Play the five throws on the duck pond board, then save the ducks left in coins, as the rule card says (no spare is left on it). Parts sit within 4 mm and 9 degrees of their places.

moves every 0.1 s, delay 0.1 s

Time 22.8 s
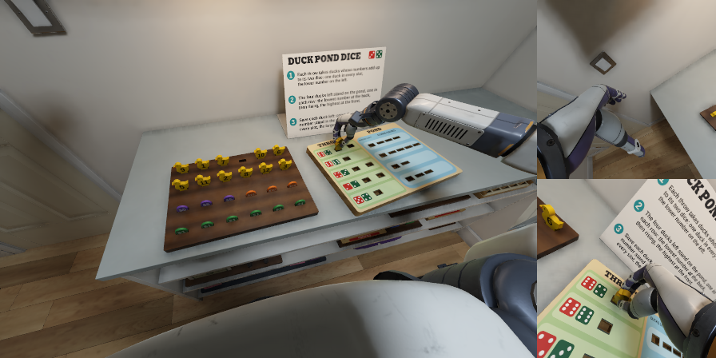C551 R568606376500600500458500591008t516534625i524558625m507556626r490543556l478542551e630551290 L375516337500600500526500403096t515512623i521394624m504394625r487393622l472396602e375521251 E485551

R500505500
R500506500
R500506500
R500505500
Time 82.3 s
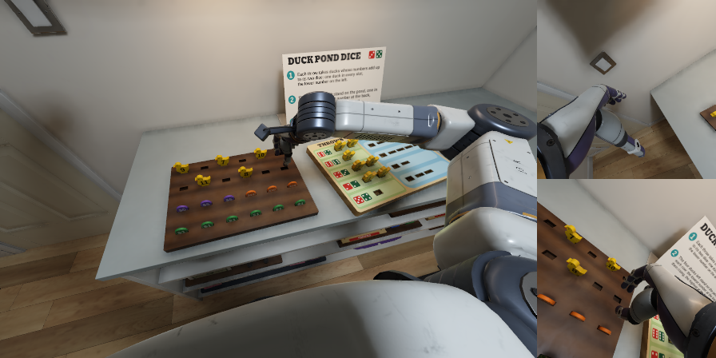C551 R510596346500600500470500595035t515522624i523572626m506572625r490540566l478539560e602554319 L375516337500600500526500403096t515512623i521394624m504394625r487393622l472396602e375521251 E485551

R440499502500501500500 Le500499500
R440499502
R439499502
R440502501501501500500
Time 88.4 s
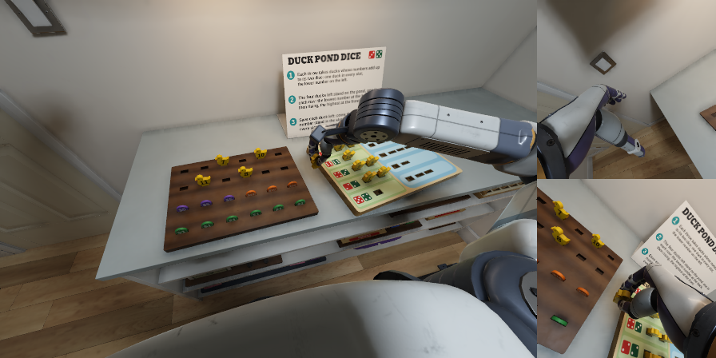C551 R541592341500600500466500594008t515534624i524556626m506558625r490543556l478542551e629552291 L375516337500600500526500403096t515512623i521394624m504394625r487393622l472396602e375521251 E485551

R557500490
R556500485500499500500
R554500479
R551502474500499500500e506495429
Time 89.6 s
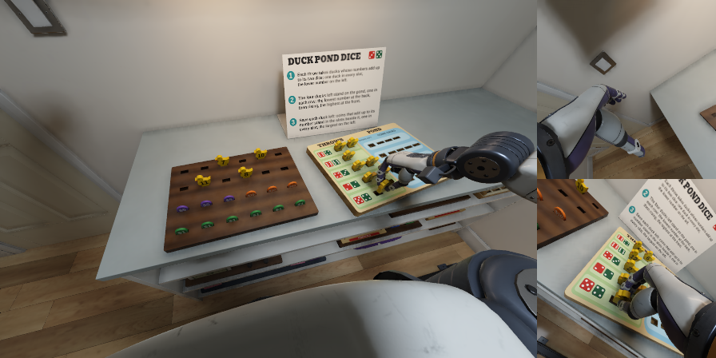C551 R588604326500600499463501593008t516534624i524556626m506557625r490543556l478542551e640547234 L375517337500600500526500403096t515512623i521394624m504394625r487393622l472396602e375521251 E485551

hold
hold
R500501500500501500500
R500503500500504500500
R499505501500505500500
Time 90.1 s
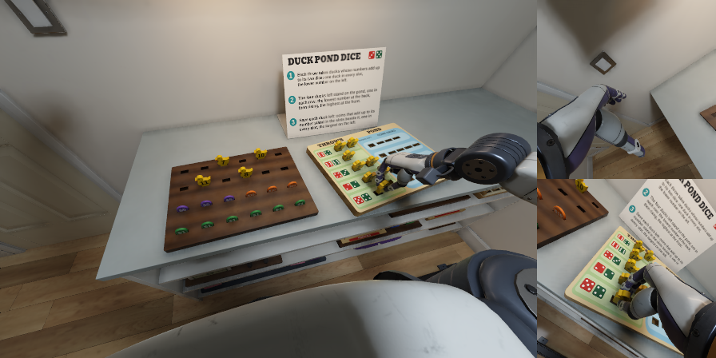C551 R587604326500600499464501593008t516534624i524556626m506557625r490543556l478542551e640547235 L375516337500600500526500403096t515512623i521394624m504394625r487393622l472396602e375521251 E485551

R499506501500504500500
R500507500
R500506500
R500506500
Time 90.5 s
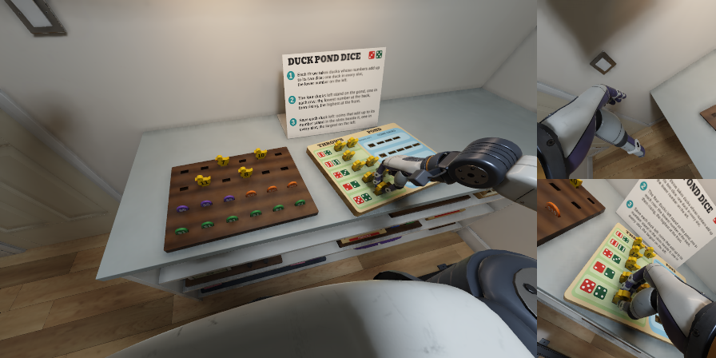C551 R587606326500600499469501595008t516534624i524556626m506557625r490543556l478542551e641547236 L375516337500600500526500403096t515512623i521394624m504394625r487393622l472396602e375521251 E485551

R500506500
R500506500
R500505500
Rt501510498i499494498
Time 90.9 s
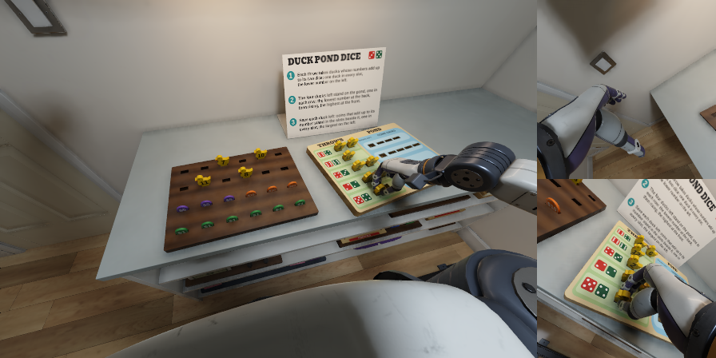C551 R587609326500600499469501595008t516534624i524556626m506557625r490543556l478542551e641546236 L375516337500600500526500403096t515512623i521394624m504394625r487393622l472396602e375521251 E485551

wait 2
R500500500t501505499i499497499m500499500
Rt500500499i499500500m500499500
R500499500t500498500i500502500m500502500
R501498500t500496500i500504500m500504500
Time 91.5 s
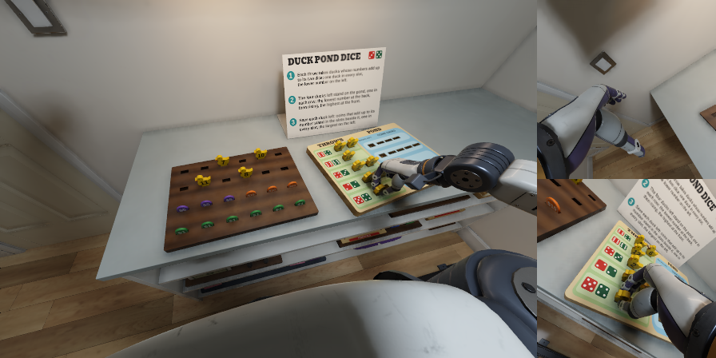C551 R587609326500600499469501595009t516533625i524556626m506558625r490543556l478542551e641546236 L375516337500600500526500403096t515512623i521394624m504394625r487393622l472396602e375521251 E485551

R500493500t500490500i501515500m500511500r500499502l500499501
R500486501t500488500i500515500m500513500r500497503l501497503
R496477501t500492500i500511500m500510500r500498506l500499504e500504500
R491471504t500497500r500499504l500499503e501505506
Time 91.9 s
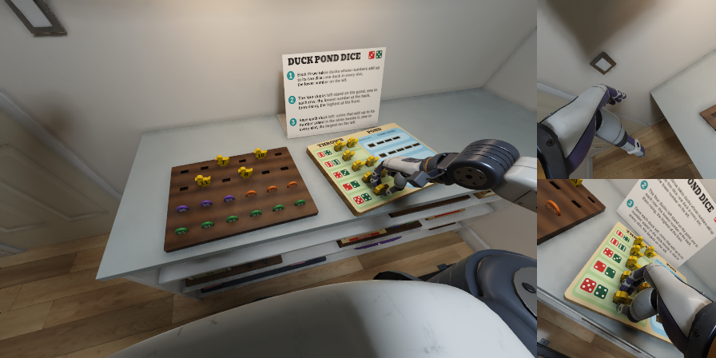C551 R587606326500600499469501595028t515524625i524568626m506567625r490542558l478541552e640546236 L375516337500600500526500403096t515512623i521394624m504394625r487393622l472396602e375521251 E485551

R478475516r500500503l500499506e504505529
R466484527500500500500r500500502e503506554
R456492532r500500502
R452497528500501500500r500500502
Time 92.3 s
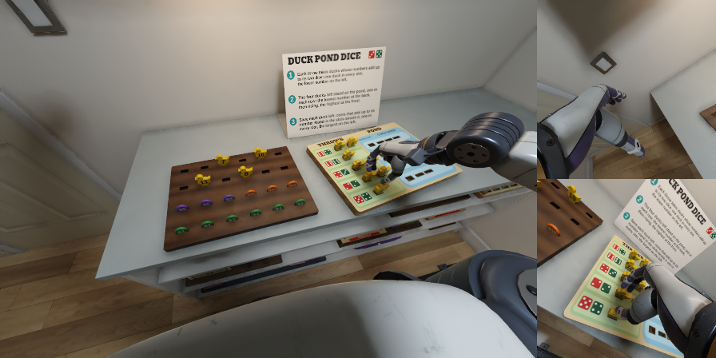C551 R579596332500600500469500595036t515521625i524572626m506572625r490540562l478539558e641548247 L375516337500600500526500403096t515512623i521394624m504394625r487393622l472396602e375521252 E485551

R448500521r500500502
R446500515r500500502
R445500509r500500502
R444500506
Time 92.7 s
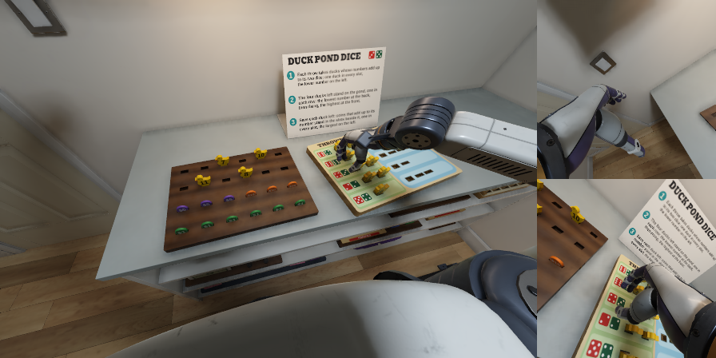C551 R559596341500600499470501595036t515521625i524572626m506572625r490540565l478539559e637550274 L375516337500600500526500403096t515512623i521394624m504394625r487393622l472396602e375521251 E485551

R444500503500501500500
R444500501e464503557
R444500501e458501554
R444499504501501500500e454500551
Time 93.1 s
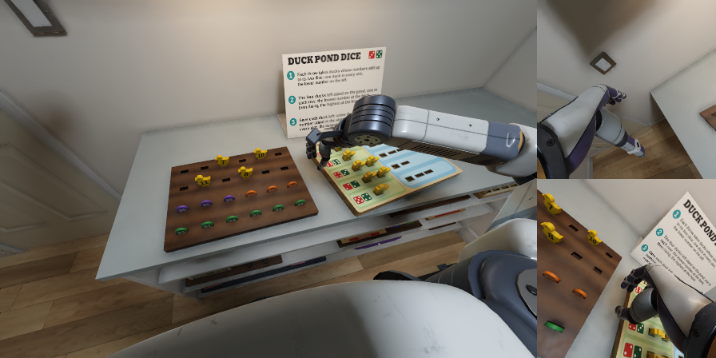C551 R536596343500600499471501596036t515521625i524572626m506572625r490540566l478539559e624553298 L375516337500600500526500403096t515512623i521394624m504394625r487393622l472396602e375521251 E485551

R445500507
R445500510
R446500512
R446500513
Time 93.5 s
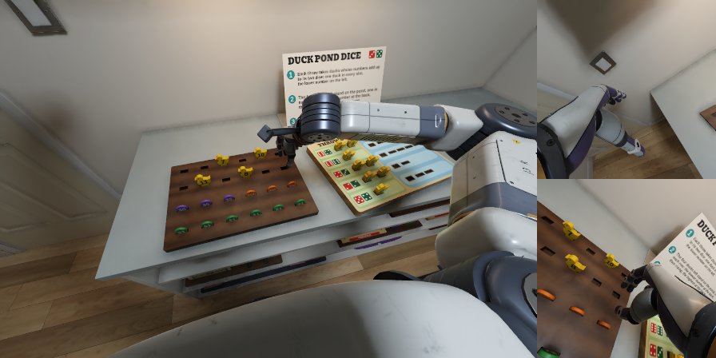C551 R513595345500600500471500596036t515521625i524572626m506572625r490540566l478539559e604553318 L375516337500600500526500403096t515512623i521394624m504394625r487393622l472396602e375521251 E485551

R445500513500501500500
R446500513e446497521
R446501514 Le499500499
R447500514
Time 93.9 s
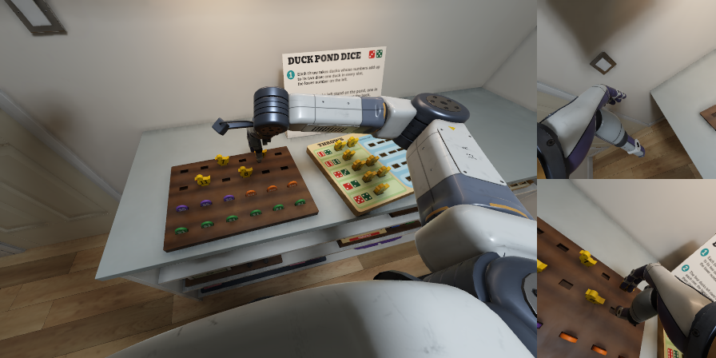C551 R491595350501600499472501596036t515521625i524572626m506572625r490540566l478539559e581553328 L375515337500600500526500403096t515512623i521394624m504394625r487393622l472396602e376520252 E485551

R448501513501501501500
R453504511
R462506510
R473508507
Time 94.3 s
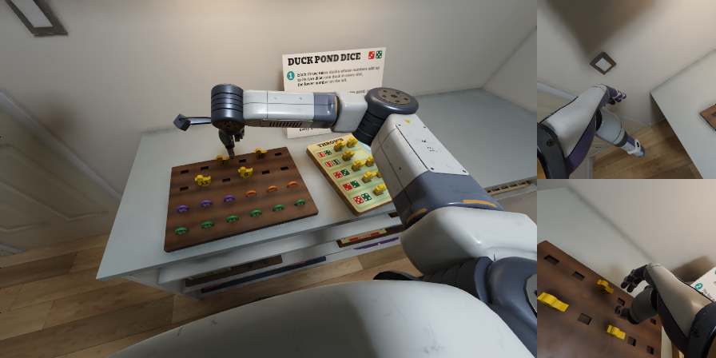C551 R470597356501600500473501596036t515521625i524572626m506572625r490540566l478539559e560553332 L375517337500600500526500403096t515512623i521394624m504394625r487393622l472396602e375521251 E485551

R485509504
R494506502
R499503501500501501500
R500501500
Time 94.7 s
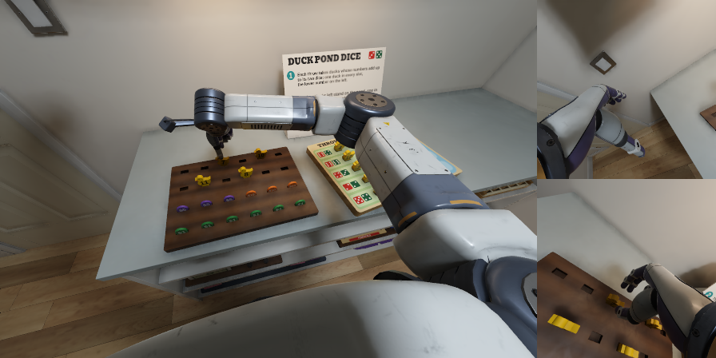C551 R462600357500600500473500596036t515521625i524572626m506572625r490540566l478539559e552555332 L375516337500600500526500403096t515512623i521394624m504394625r487393622l472396602e375521251 E485551

R500501500500500500500
hold
hold
R500509500t500506500i500493500m500495500
R500518500
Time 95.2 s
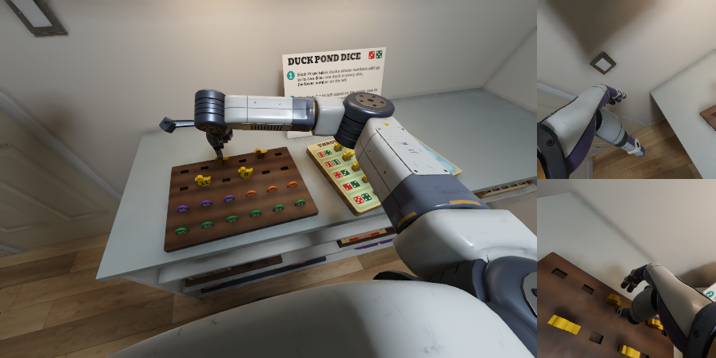C551 R462600358500600500474500596035t515521625i524572626m506572625r490540566l478539559e552555332 L375516337500600500526500403096t515512623i521394624m504394625r487393622l472396602e375521251 E485551

R500523500t500506500i500493500m500495500
R500521500t500505500i499493500m500495500
R500516500t500505500i500493500m500495500
R500509500t500505500i500493500m500495500
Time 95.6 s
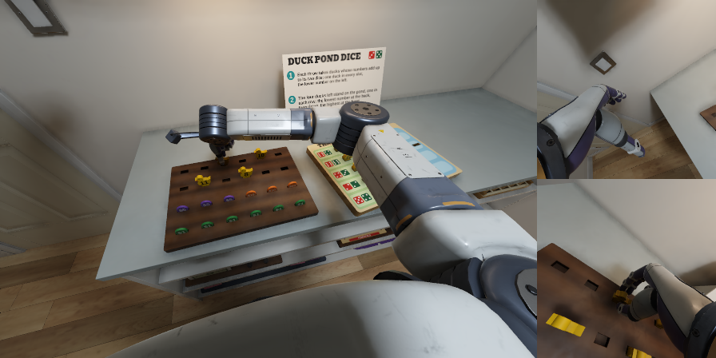C551 R462609357500600500474500596020t515529625i524563626m506565625r490540566l478539559e552560331 L375516337500600500526500403096t515512623i521394624m504394625r487393622l472396602e375521251 E485551

R500504500t499505500i500493499m500495500
Rt499505500i500493499m500495500
Rt500506500i500493500m500495500
Rt500501500i499499500m500495500
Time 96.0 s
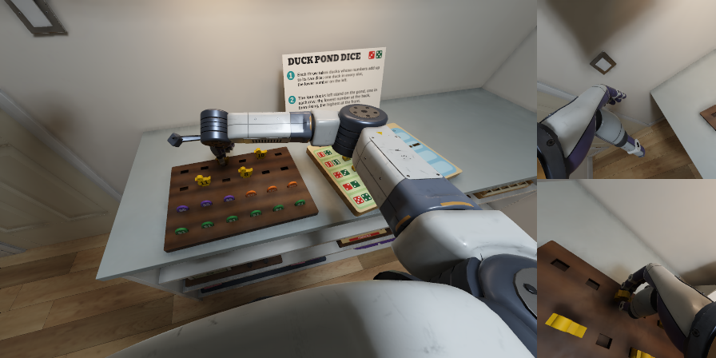C551 R462610358500600500474500596010t515533625i525556626m506559625r490540566l478539559e552561331 L375516337500600500526500403096t515512623i521394624m504394625r487393622l472396602e375521251 E485551

Rt500504499i499496499m500499500
Rt501509497i498494497m500498498r500500499
Rt501514496i499494497m500497498r500500497l501501497
Ri499495497
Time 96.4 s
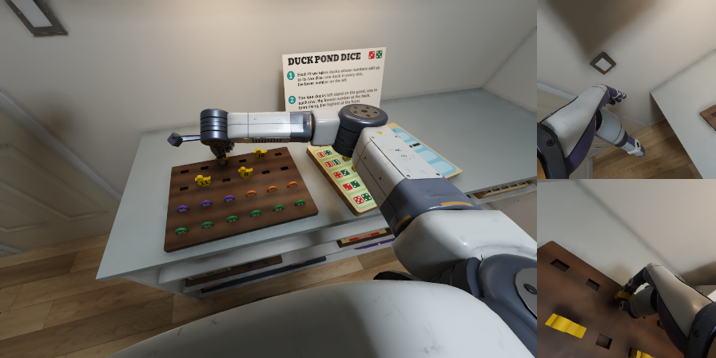C551 R462610358500600500474500597008t515532625i524554627m506557625r490540565l478539559e552561331 L375516337500600500526500403096t515512623i521394624m504394625r487393622l472396602e375521251 E485551

Rt501513496r500500497
Rr500500497l501501498
hold
Rt501511497i498492497r500500497l500500498
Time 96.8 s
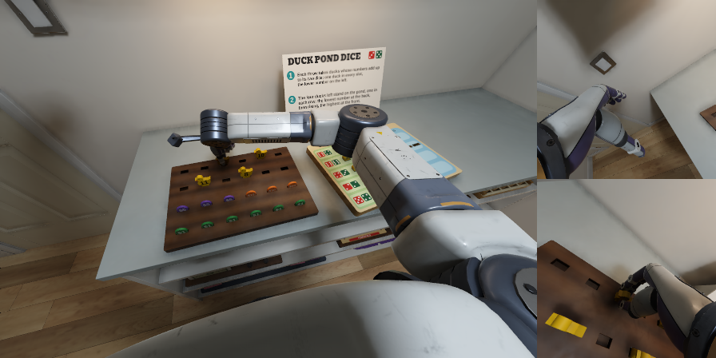C551 R462610357500600500474500596008t515534625i525556626m507558625r490540562l479540556e552561331 L375516337500600500526500403096t515512623i521394624m504394625r487393622l472396602e375521251 E485551

R500495500r500500497l500500498
R500489500
R500478500r500501497l500501498
R503470501e503481502
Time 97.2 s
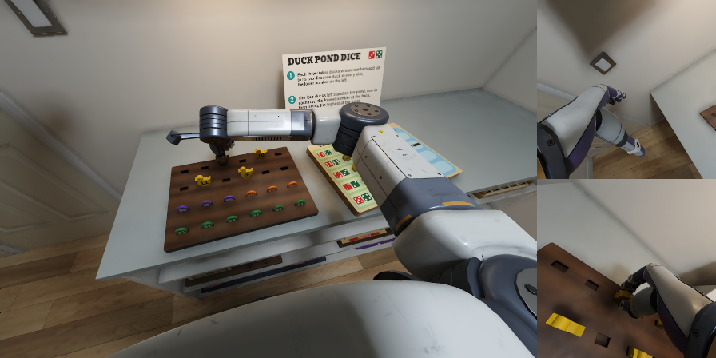C551 R462608357500600500474500596008t514534625i525555626m507558625r490540559l479540553e552560331 L375516337500600500526500403096t515512623i521394624m504394625r487393622l472396602e375521251 E485551

R516464503
R533466505500499500500t502511497i498493498m499496498r499501499l500501499
R547476508
R556488510500499500500
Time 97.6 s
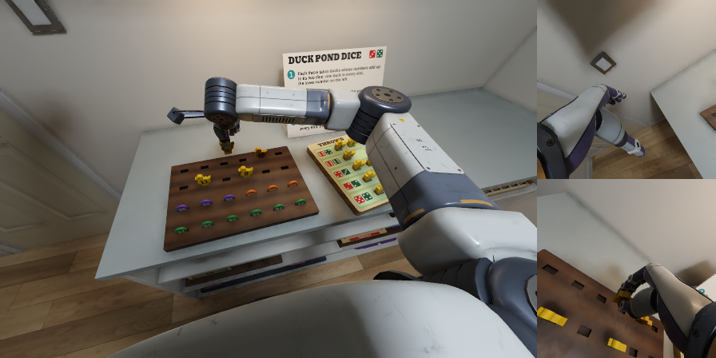C551 R471593359500600500473500596008t514534625i525555626m506558625r490542557l478542552e559552332 L375516337500600500526500403096t515512623i521394624m504394625r487393622l472396602e376521252 E485551

R559497510r500501499l500500499e556498490
R559499510499498500500
R559500510
R560500510500498500500
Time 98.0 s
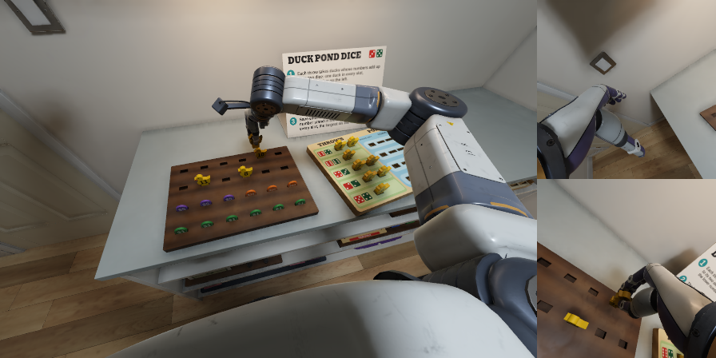C551 R494591363500600500471500596008t514534625i525555626m506558625r490542556l478542551e581551328 L375516337500600500526500403096t515512623i521394624m504394625r487393622l472396602e376521252 E485551

R560500510e552500474
R559500510500499499500e548499472
R559500510e544499470
R559501510499499500500e543499467
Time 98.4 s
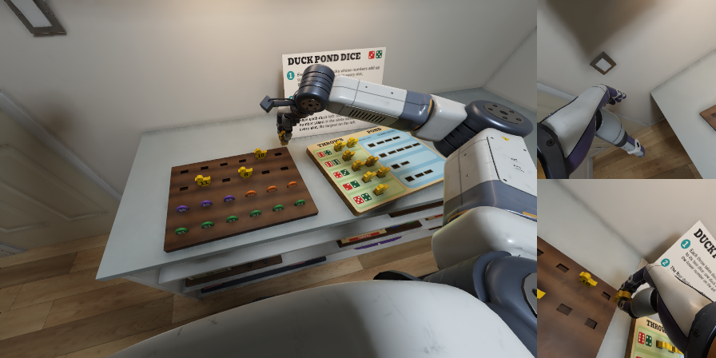C551 R518593367500600500470500595008t514534625i525555626m506558625r490542556l478542551e603553318 L376516337500600500526500403096t515512623i521394624m504394625r487393622l472396602e375521251 E485551

R559500510499498500500
R559500510
R560500510500499500500
R560500510500499500500
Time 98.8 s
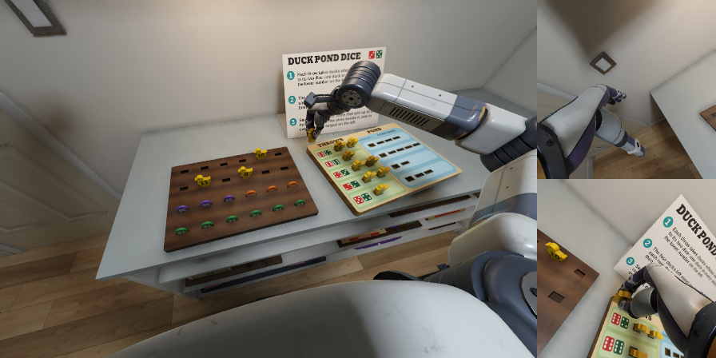C551 R542593372500600499468501595008t514534625i525555626m506558625r490542556l478542551e618553305 L375516337500600500526500403096t515512623i521394624m504394625r487393622l472396602e375521251 E485551

R560500510
R559500510500499500500
R559500510501499500500
R560500510501498500500
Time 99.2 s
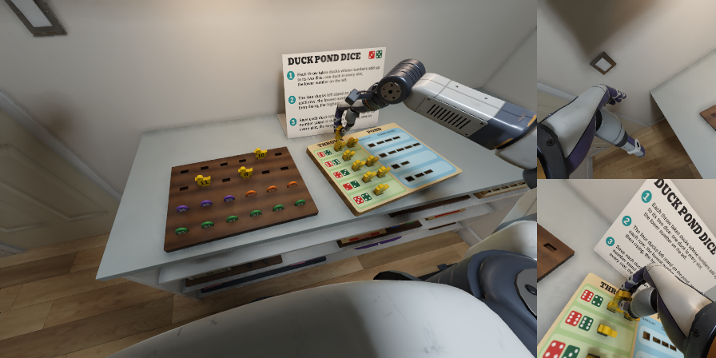C551 R567592376500600499466500594008t514534625i525555626m506558625r490542556l478542551e628553292 L375516337500600500526500403096t515512623i521394624m504394625r487393622l472396602e375521251 E485551

R559500510
R559501510500499500500
R554509509500499499500
R547517508500499499500
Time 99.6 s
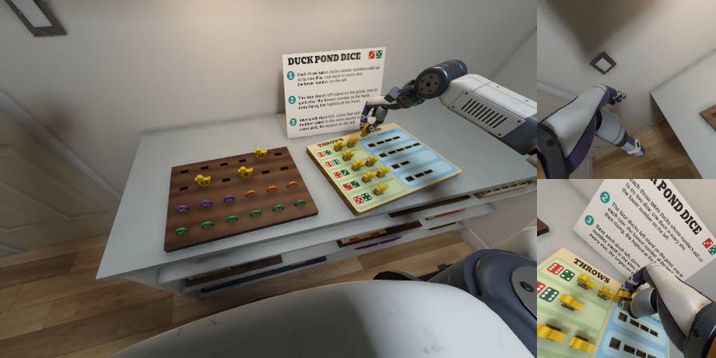C551 R591593380500600500464500593008t514534625i525555626m506558625r490542556l478542551e633552284 L375516337500600500526500403096t515512623i521394624m504394625r487393622l472396602e375521251 E485551

R531523505
R516525502
R504519501
R501511500
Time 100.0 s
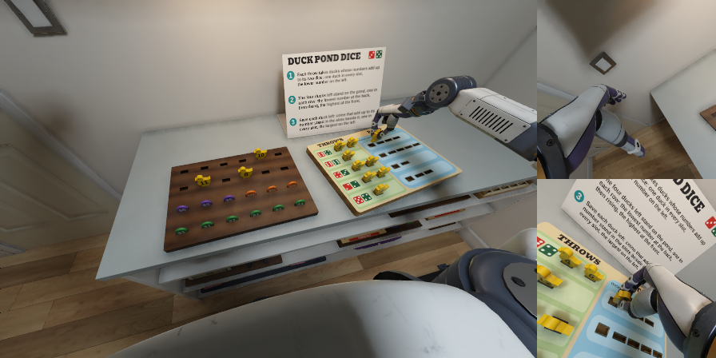C551 R602602382500600500464500593008t514534625i525555626m506558625r490542556l478542551e634553281 L375516337500600500526500403096t515512623i521394624m504394625r487393622l472396602e375521251 E485551

R499504500
hold
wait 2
R500500500
R500502500500504500500
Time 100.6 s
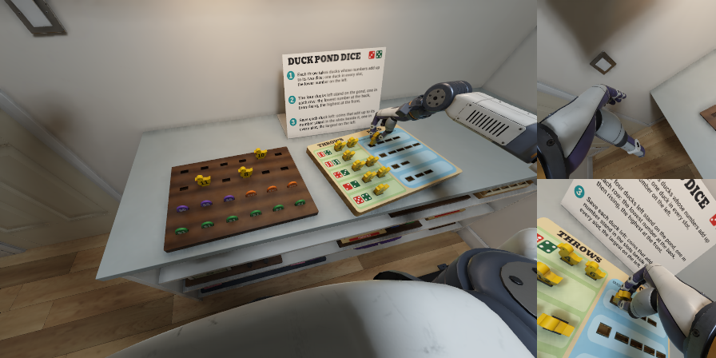C551 R602604382500600500464500593008t514534625i525555626m506558625r490542556l478542551e634553281 L375516337500600500526500403096t515512623i521394624m504394625r487393622l472396602e375521251 E485551

R500505500500508500500t503511497i498492497r500501500
R500506500500508500500
R500506500
R500506500
